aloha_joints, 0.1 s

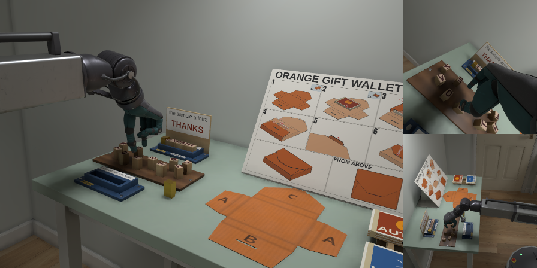R joints 17 93 175 8 -57 -15, 786 -190 65, 0 -1 -100, 100 -9 0, 15, tips 15 23 122, 16 71 123, 6 36 87, -9 31 79, -18 32 70. Torso joints 582. Base. Camera 82 -575 343, 91 29 -29, 31 -95 6
[0.301, 1.622, 0.175, 0.147, -0.993, -0.255, 0.16, 0.015, 0.023, 0.122, 0.016, 0.071, 0.123, 0.006, 0.036, 0.087, -0.009, 0.031, 0.079, -0.018, 0.032, 0.070, 0.582, 0.000, 0.000, 0.000]

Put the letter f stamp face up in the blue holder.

[0.338, 1.634, 0.188, 0.334, -1.081, -0.663, 0.16, 0.015, 0.023, 0.122, 0.016, 0.071, 0.123, 0.006, 0.036, 0.086, -0.009, 0.031, 0.079, -0.018, 0.032, 0.071, 0.582, 0.000, 0.000, 0.000]
